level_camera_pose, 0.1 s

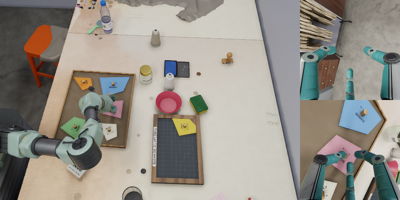R -204 1178 696, 23 85 48, 96 -26 1, 25, tips 0 -20 146, 18 10 146, -18 10 146. L -1314 1098 785, -72 61 33, 64 40 66, 73, tips 0 45 146, 39 -22 146, -39 -22 146. Base. Camera 1987, -1 85 52, 100 1 0
R449794424523585548596474501025t500500500i500500500m500500500 L172775446428561533564540566073t500500500i500500500m500500500 B500500500

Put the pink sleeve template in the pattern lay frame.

R449796424523585548596474501025i500499500
